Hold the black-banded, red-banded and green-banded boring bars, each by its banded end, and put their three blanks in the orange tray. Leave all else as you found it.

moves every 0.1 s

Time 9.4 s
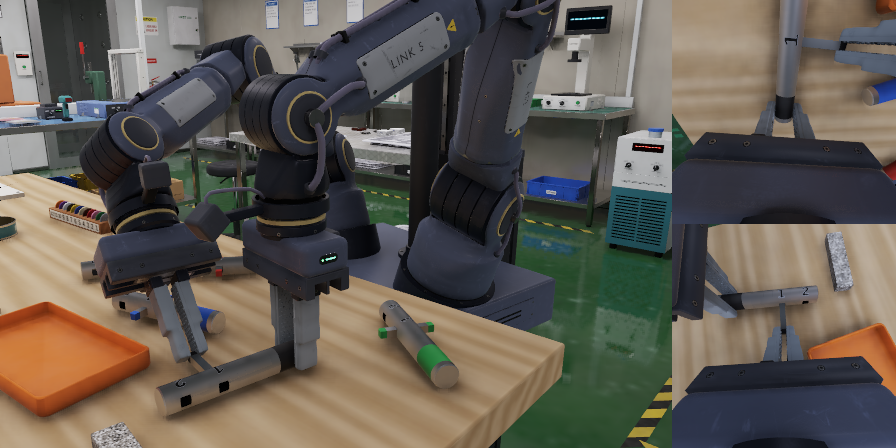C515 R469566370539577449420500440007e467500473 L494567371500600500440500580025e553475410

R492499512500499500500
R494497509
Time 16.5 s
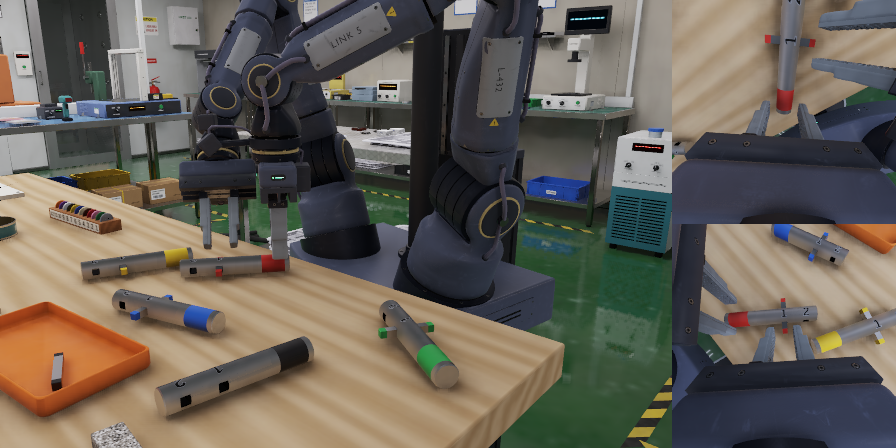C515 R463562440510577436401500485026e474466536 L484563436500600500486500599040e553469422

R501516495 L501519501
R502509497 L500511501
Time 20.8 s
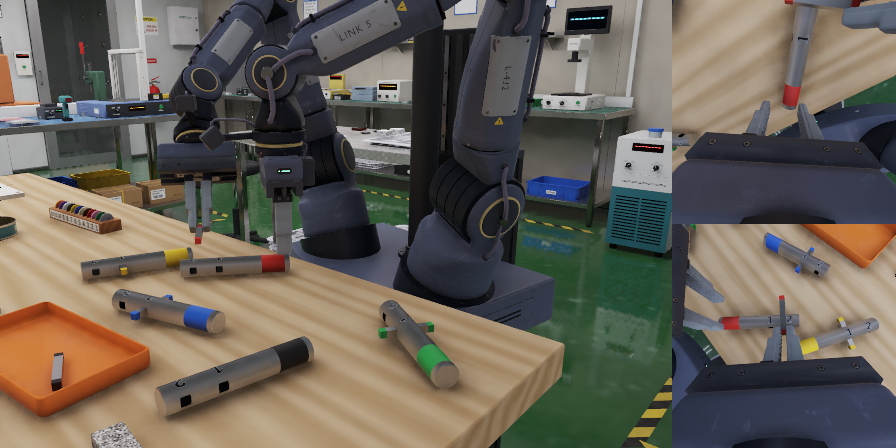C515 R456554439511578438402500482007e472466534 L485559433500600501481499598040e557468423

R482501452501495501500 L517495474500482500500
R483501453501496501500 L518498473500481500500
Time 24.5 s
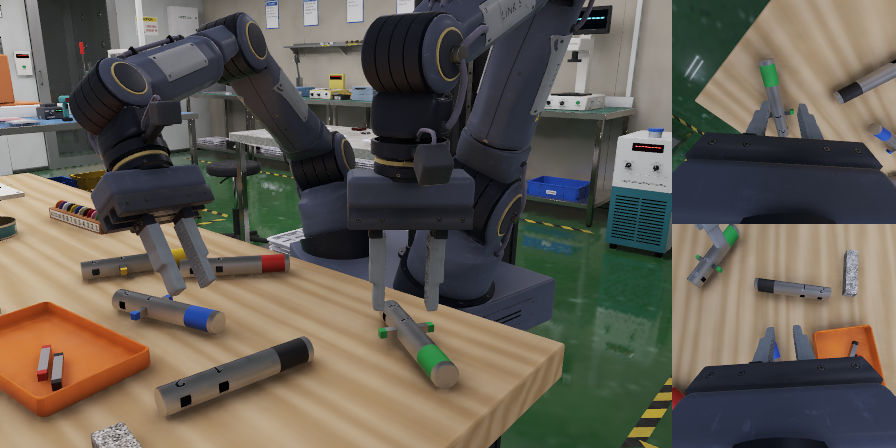C515 R471553382545578457437493422026e464491482 L521555372499600500400499499040e570468426

R550494510494482499500 L510499484500489500500
R551494510493482498500 L510498485500489500500
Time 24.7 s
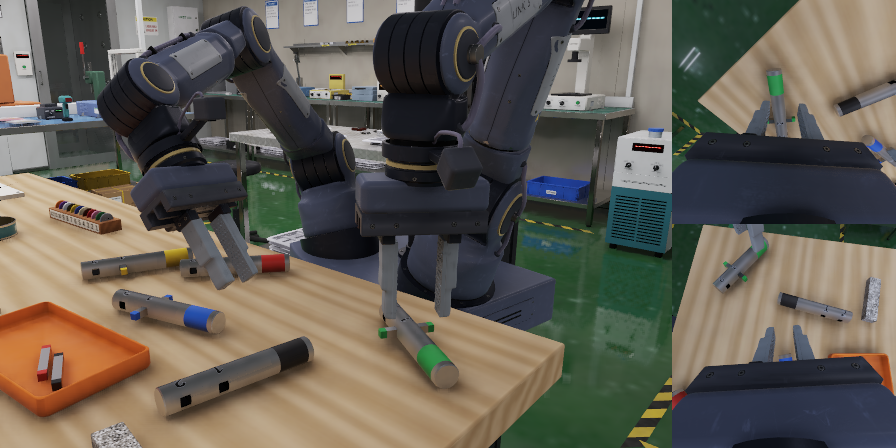C515 R479552383550577459446491417026e466489483 L523555369499600501400499492040e569468425

R549494511493483498500 L510498486499490500500
R549495511492484498500 L508498488499492500500
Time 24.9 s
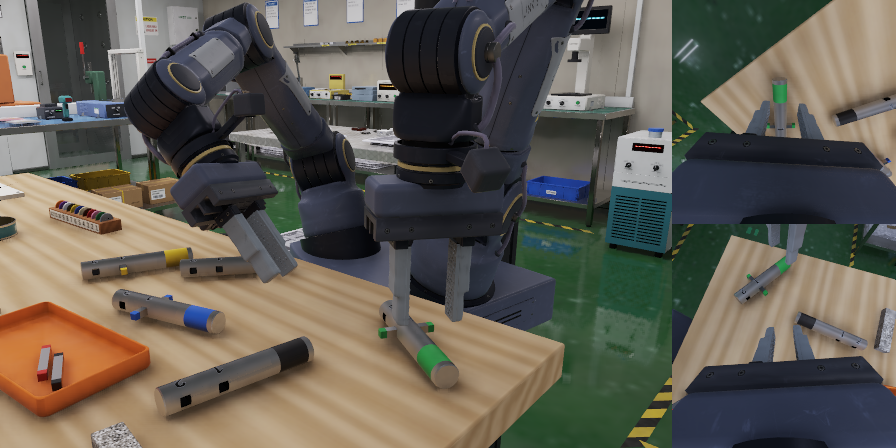C515 R490551385556574462457487411026e467488483 L525555366499600501401500484040e569469424

R541496509493486498500 L506499492500494500500
R529496507495490498500 L504499495500495500500
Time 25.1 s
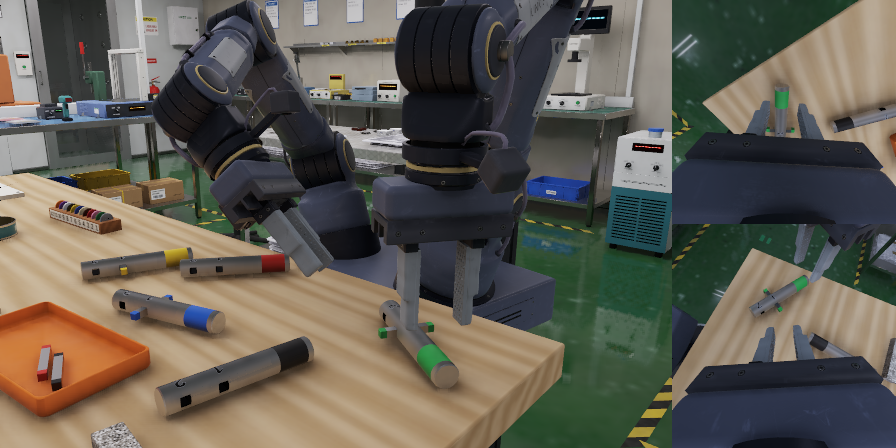C515 R500550387561571465467482407026e468488483 L526555363499600500402499479040e568469423

R516497504497494499500 L502499498
R506498503 L501499500
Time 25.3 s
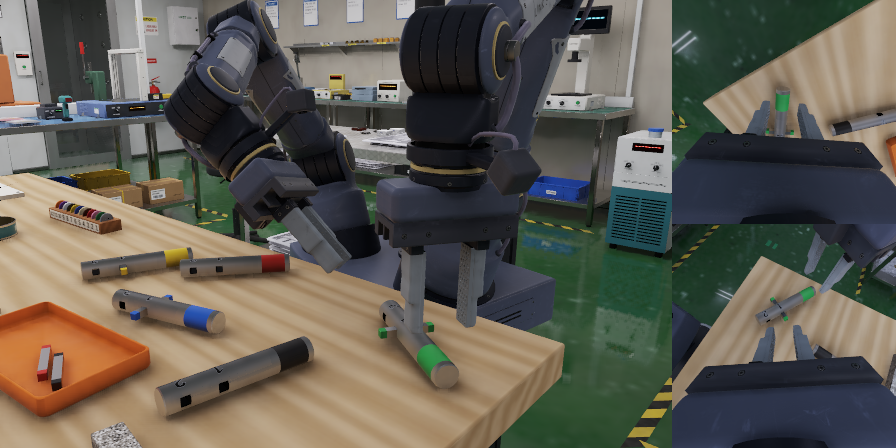C515 R506550388564569467474479406026e468488483 L527555362499600500403499476040e568469423

hold
hold
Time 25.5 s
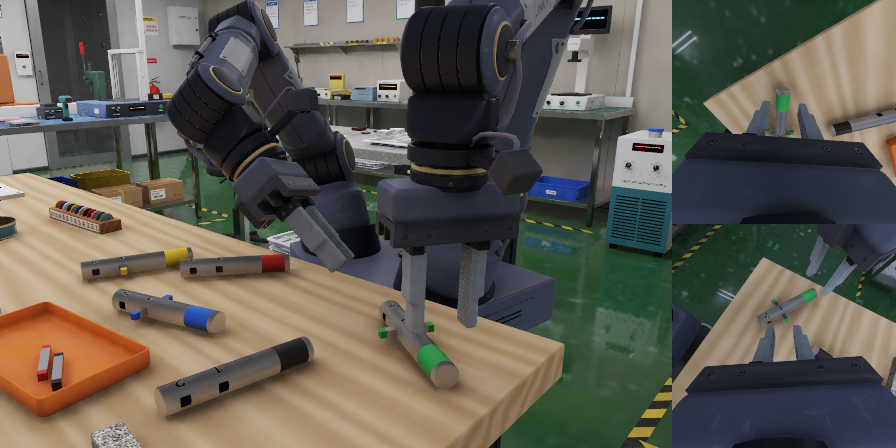C515 R506550388564569467474479406026e468488483 L527555362499600500403499476040e568469423

R500499501
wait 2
L499499502
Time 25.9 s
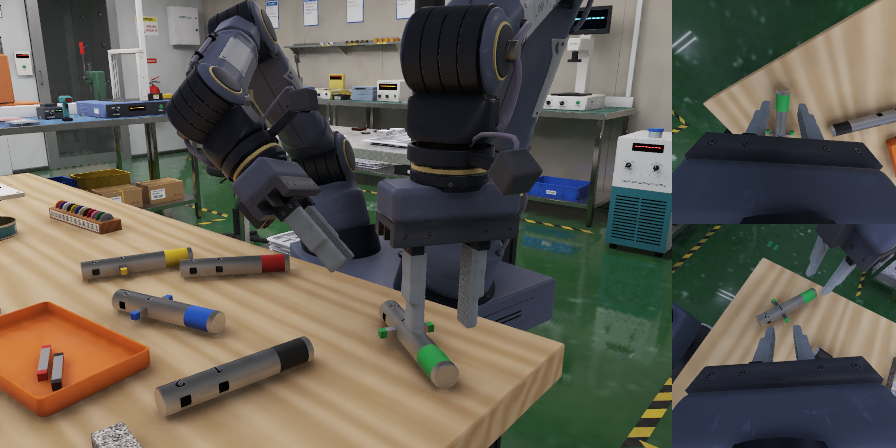C515 R506549388564569467474479406026e468488483 L527555362499600500403499476040e568469423

hold
hold
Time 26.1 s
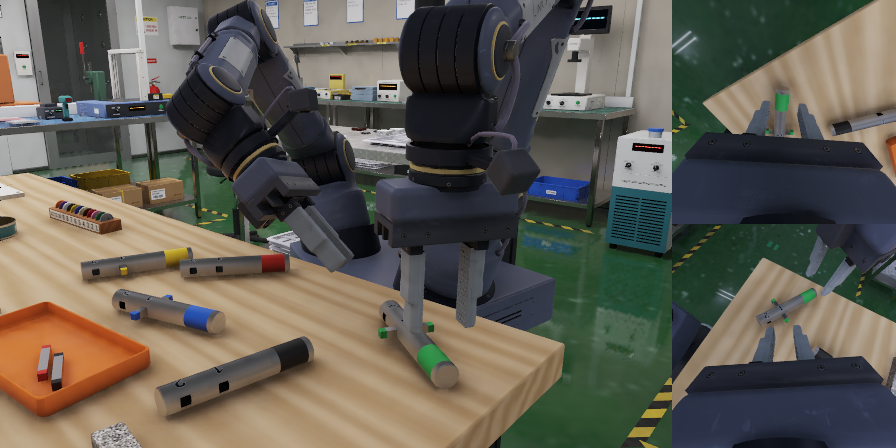C515 R506549388564569467474479406026e468488483 L527555362499600500403499476040e568469423

L500499502
hold
R500499502 L500500502
L501509502500499499500
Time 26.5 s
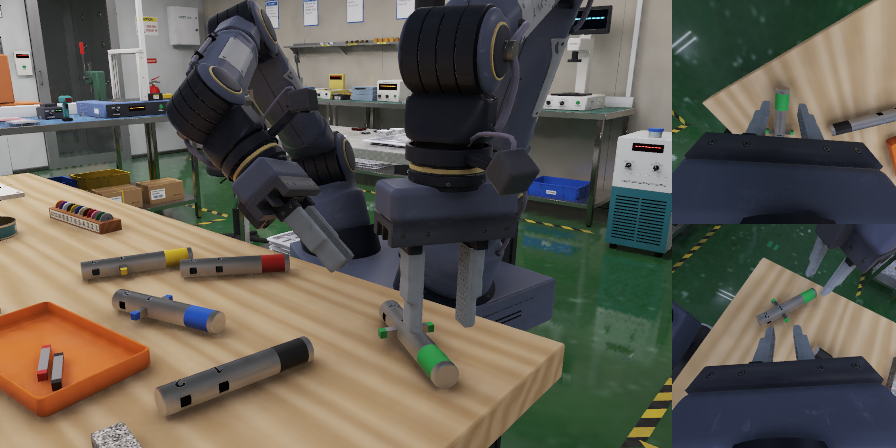C515 R506549388564569467474479406026e468488483 L527555362499600500403499476040e568469423

L501520502
L501526501
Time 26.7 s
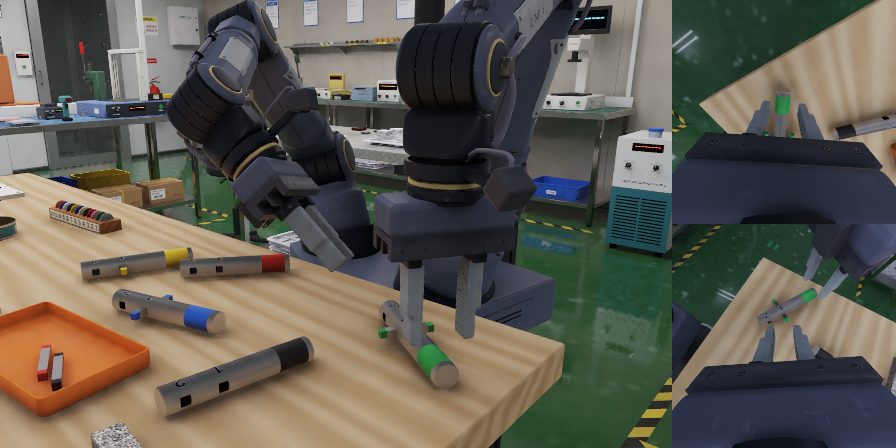C515 R506549388564569467474479406026e468488483 L527558362500600501403500475040e567469422

L501525501499500500500
R499499502 L501518501
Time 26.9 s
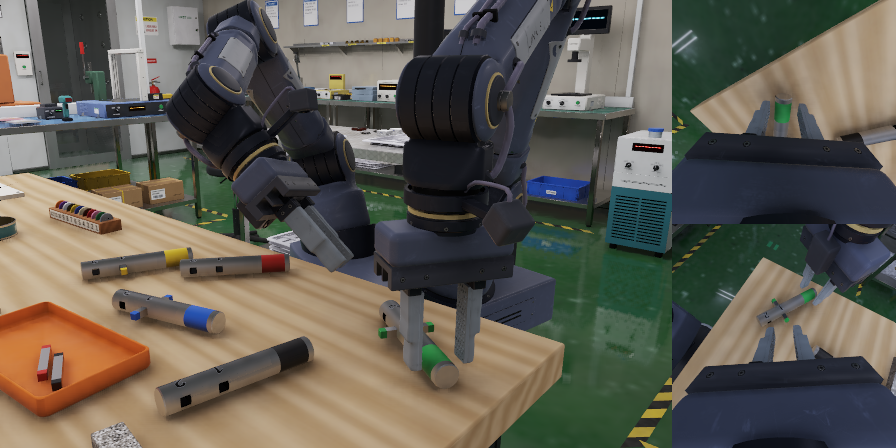C515 R506549388564569467474479406026e468488483 L527565362500600500403500475040e566470420

L501509501
L500503501
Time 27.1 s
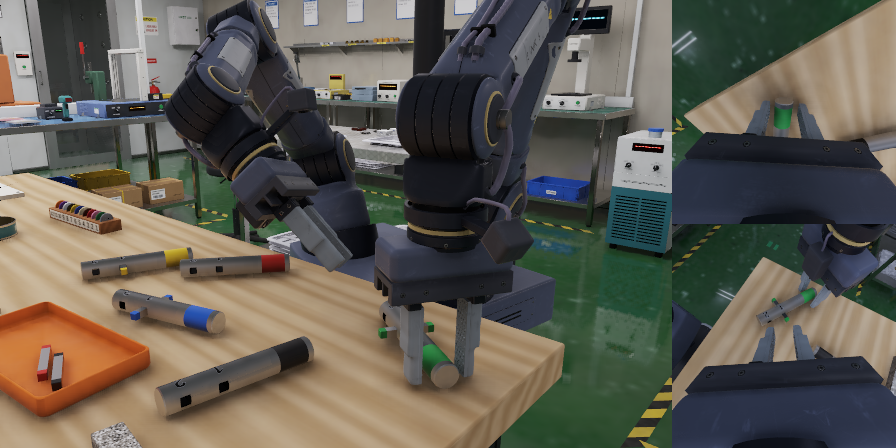C515 R506549388564569467474479406026e468487484 L527568362500600500403500475040e565470419

L500501502
hold
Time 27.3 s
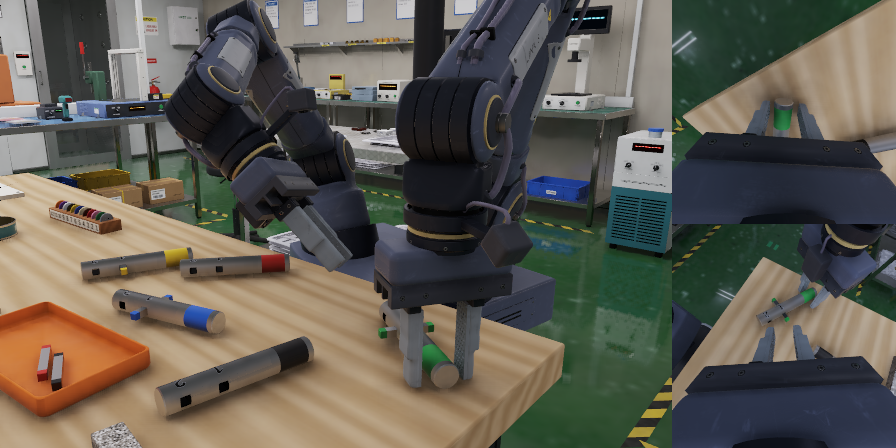C515 R506549388564569467474479406026e468487484 L527568362500600500403500475040e565470419

hold
L500498501500500500460
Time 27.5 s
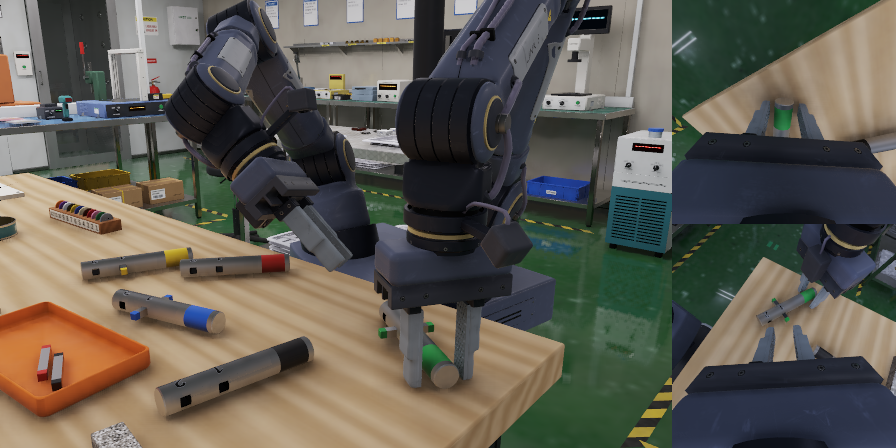C515 R506549388564569467474479406026e468487484 L527568362500600500403500475040e565470419

hold
L500499501
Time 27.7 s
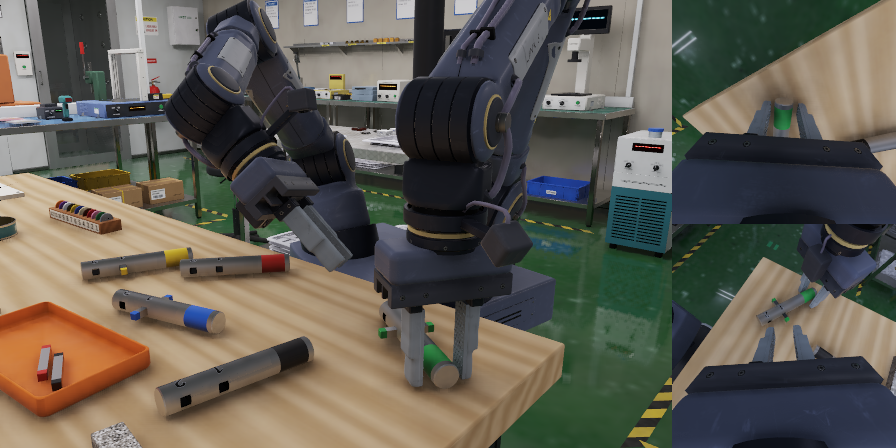C515 R506549388564569467474479406026e468487484 L527568362500600500403500475030e565470419

hold
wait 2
L500499501499500500500
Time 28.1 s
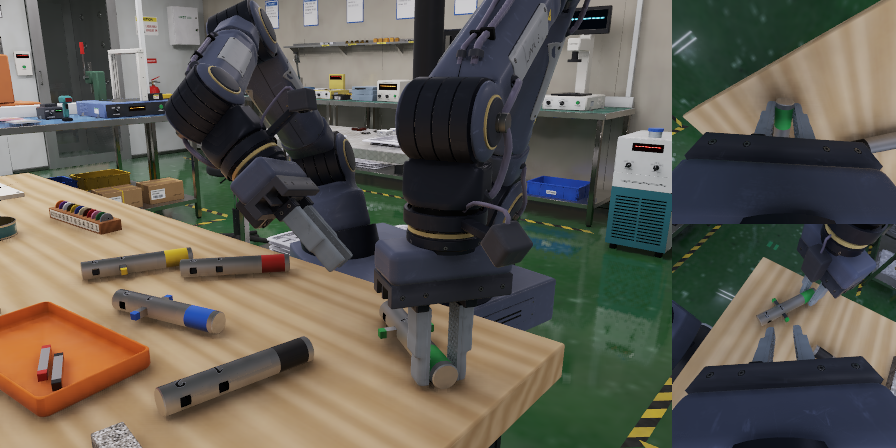C515 R506549388564569467474479406026e468487484 L527568362500600500403500475025e565470419

R501500501 L498497501498501500500
L496494500495503499500
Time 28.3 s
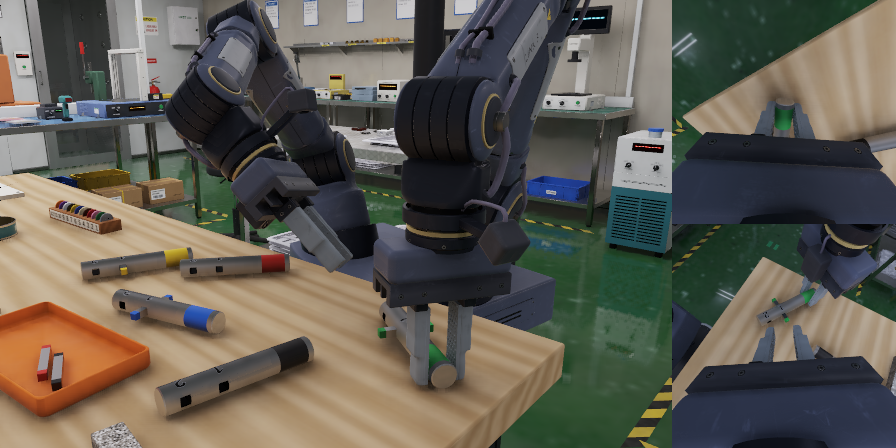C515 R506550388564569467474479406026e468488483 L527568362501600499403500476025e565470419

R500501502 L493488500491506498500
R500501502 L489485501488509498500
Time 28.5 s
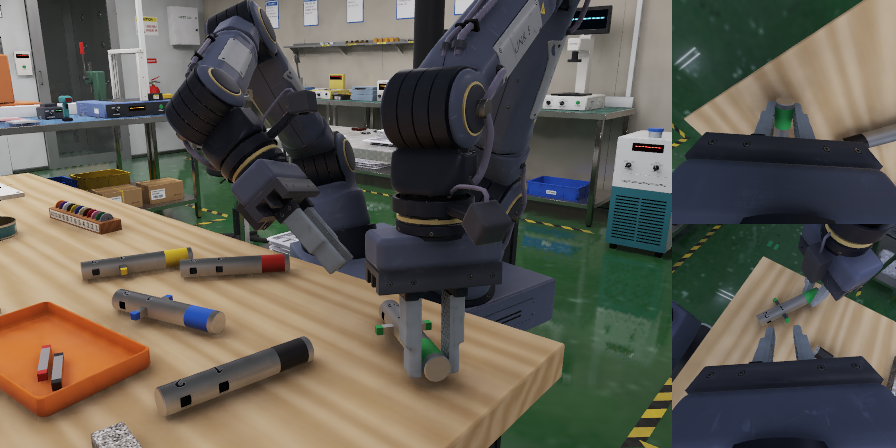C515 R506550388564569467474479406026e468488483 L525565362502600491402500482025e566469421

R500501501 L486485501489512499500
R500502501 L484486502491514499500
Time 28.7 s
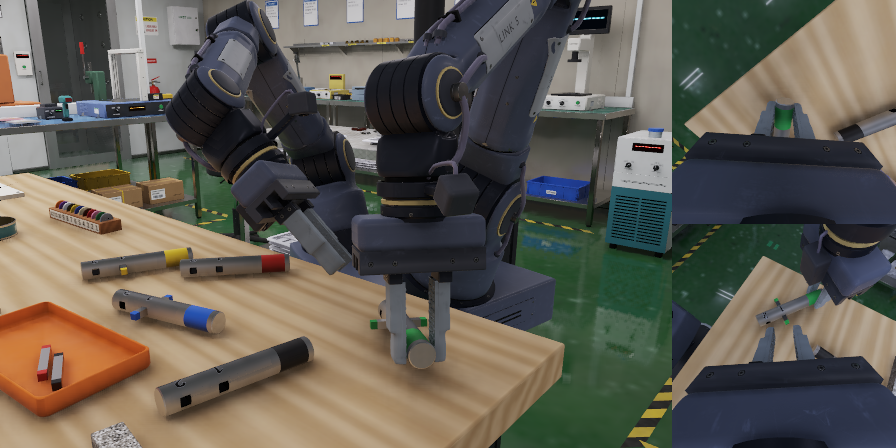C515 R506550388564569467474479406026e468488483 L522563362501598482400500491025e568469423

R500502501 L482490502495515499500
R501502502 L480494502499517500500
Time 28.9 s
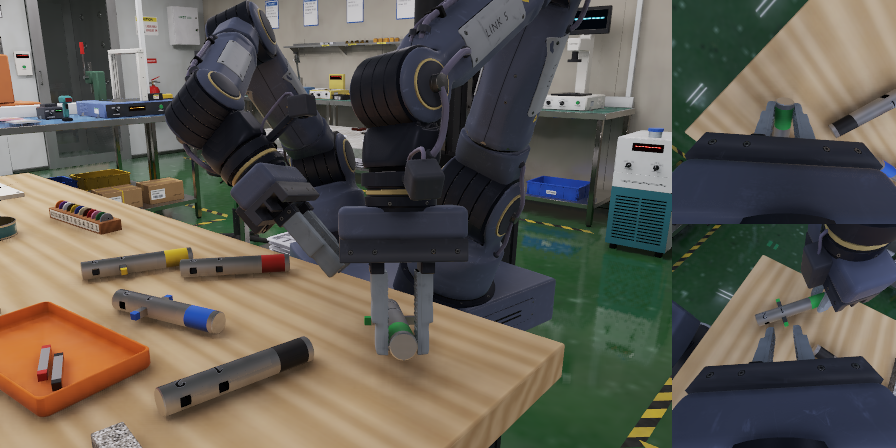C515 R506551388564569467474479406026e468488483 L517561362500598479400501504025e568468424

L481497503500517501500
R500501501 L482498504501516501500
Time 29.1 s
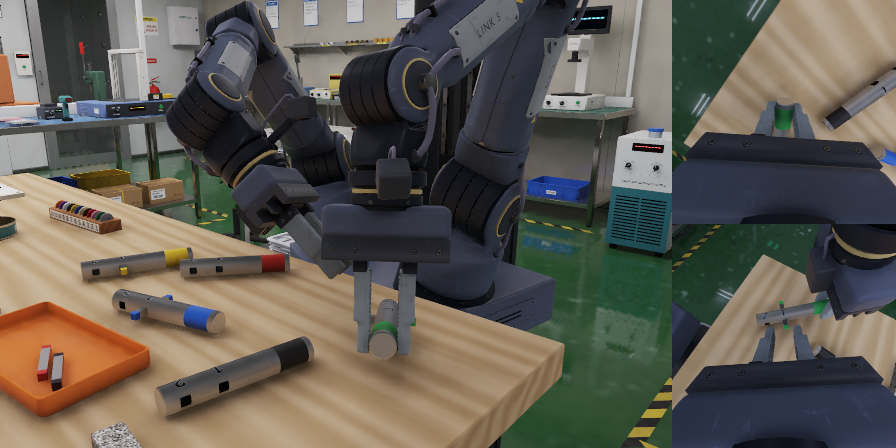C515 R506551388564569467474479406026e468488483 L513561363497598480401500516025e567469423

R500501501 L486498504500513500500
L491498503500508500500
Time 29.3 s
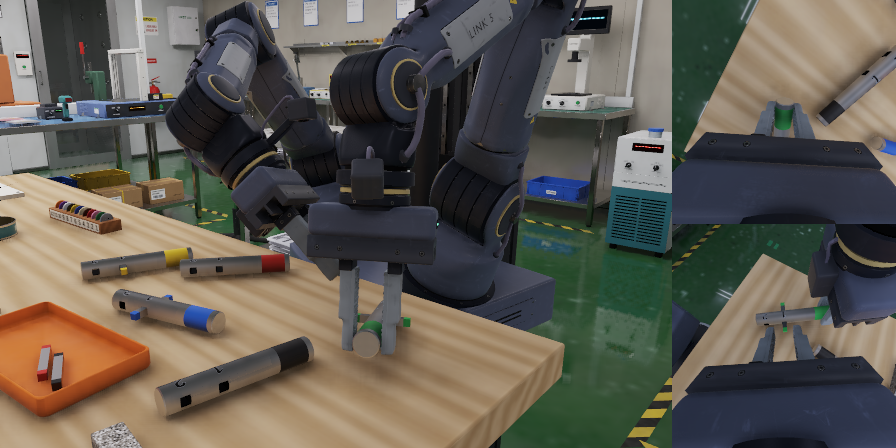C515 R506552388564569467474479406026e468488483 L511561363495598480403500525025e566469422

L496498502500504500500
hold
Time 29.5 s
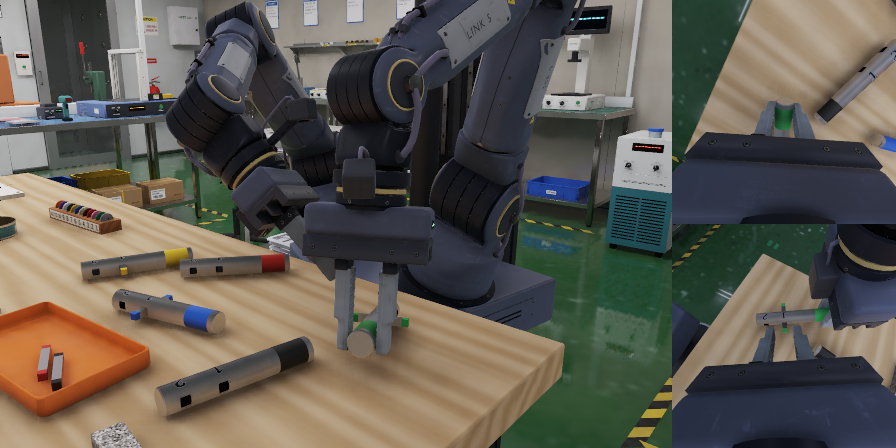C515 R506552388564569467474479406026e468488483 L510561363495598480404500527025e566469422

hold
R504509498501500500500
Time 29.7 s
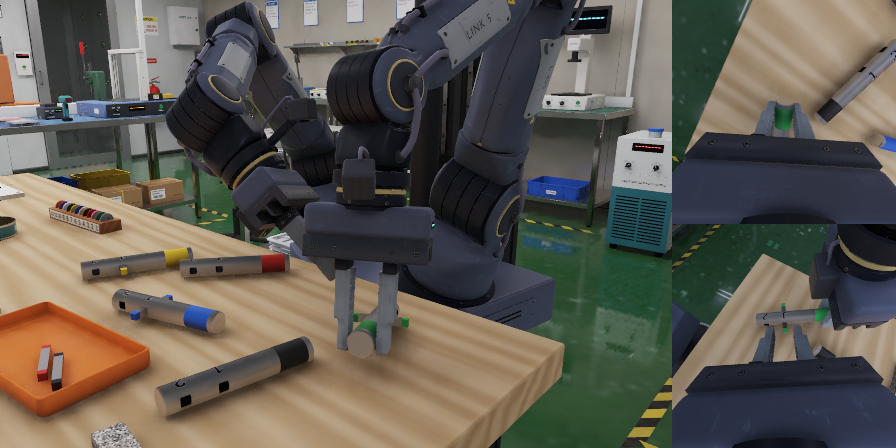C515 R506552388564569467474479406026e468488483 L510561363495598480404500527025e566469422

R508518494
R508523493
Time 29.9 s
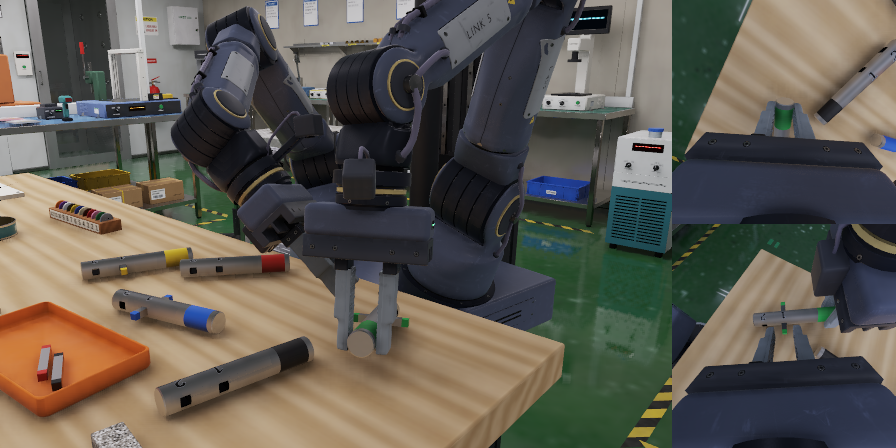C515 R508557386564569468474480405026e468490480 L510561363495598480404500527025e566469422

R507522495
R504515497
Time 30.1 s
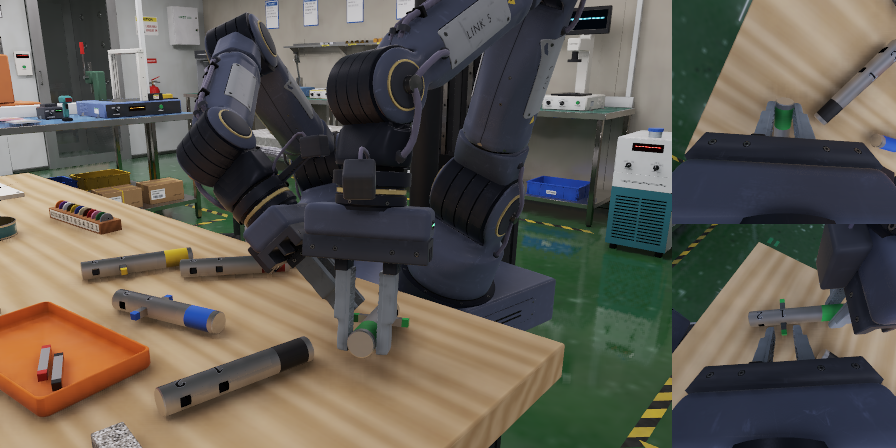C515 R509562385564569468474480405026e468493478 L510561363495598480404500527025e566469422

R502509499
hold
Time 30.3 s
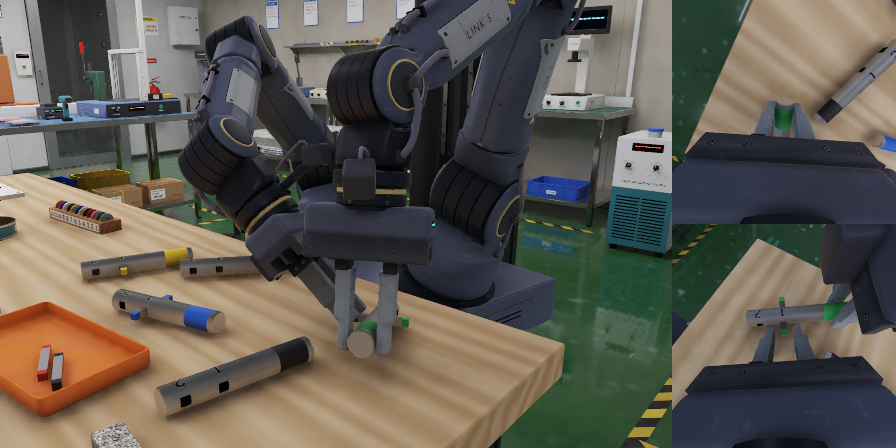C515 R509564385564569468474480405026e468494477 L510561363495598480404500527025e566469422

hold
R500499501
hold
R500499501500500500474
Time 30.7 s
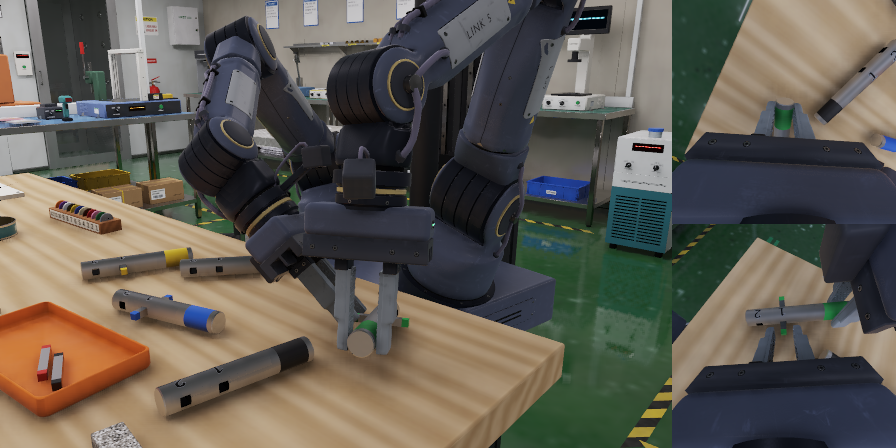C515 R509564385564569468474480406026e468494477 L510561363495598480404500527025e566469422

hold
hold
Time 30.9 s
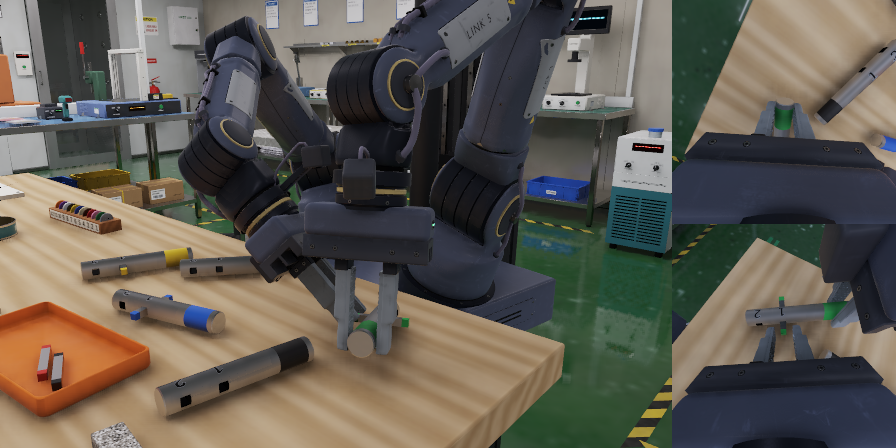C515 R509564385564569468474480405018e468494477 L510561363495598480404500527025e566469422

hold
hold
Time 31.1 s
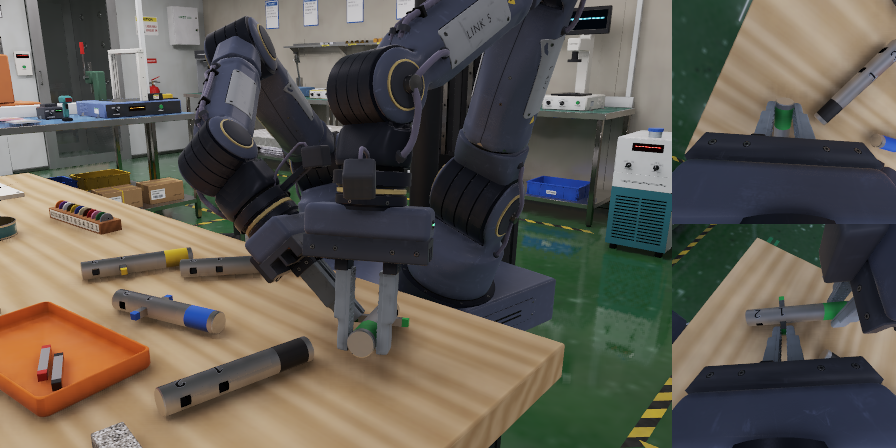C515 R509564385564569468474480406007e468494477 L510561363495598480404500527025e566469422

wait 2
R497499502
R492499503
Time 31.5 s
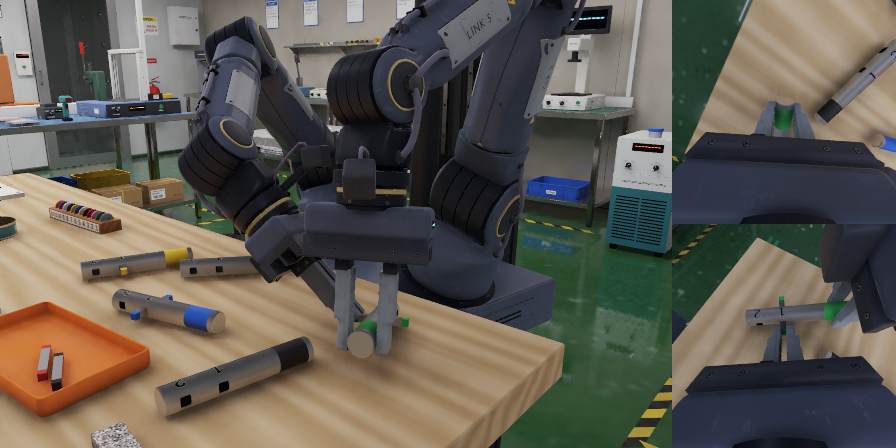C515 R509564385564569468474480405007e468494477 L510561363495598480404500527025e566469422

R485499505
R481499507
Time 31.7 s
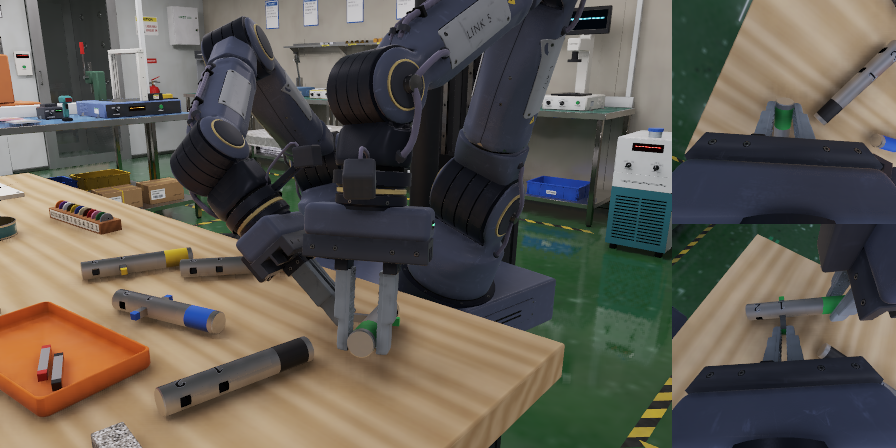C515 R506564385564569468474480405007e466494478 L510561363495598480404500527025e566469422

R480499507
R482499506
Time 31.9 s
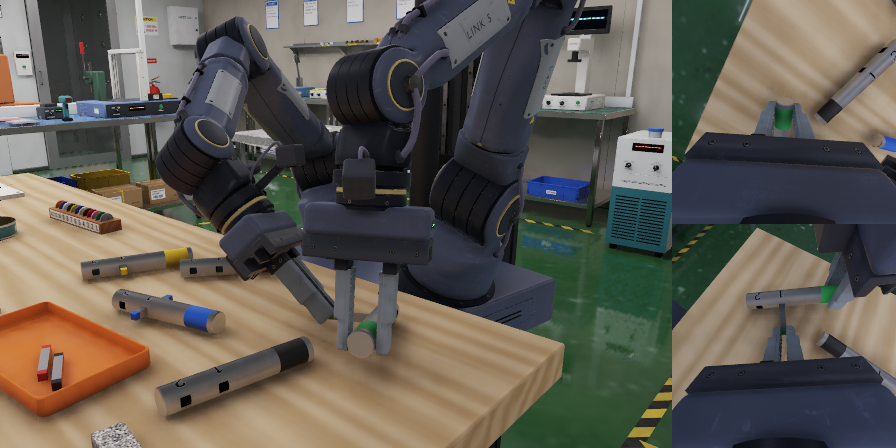C515 R501564387564569468474480406007e464494479 L510561363495598480404500527025e566469422

R488498505
R492497504
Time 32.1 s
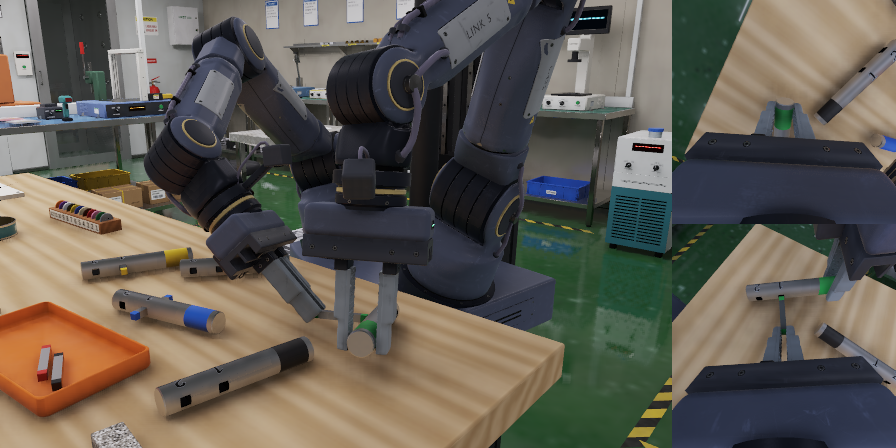C515 R499564387564569468474480406007e463494480 L510561363495598480404500527025e566469422

R496490505
R498482505
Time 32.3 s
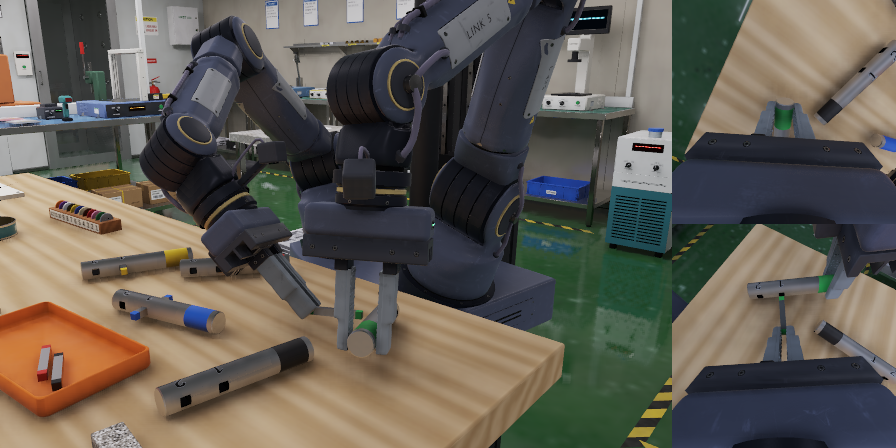C515 R497562388564569468474480406007e463493481 L510561363495598480404500527025e566469422

R501473507
R502469508
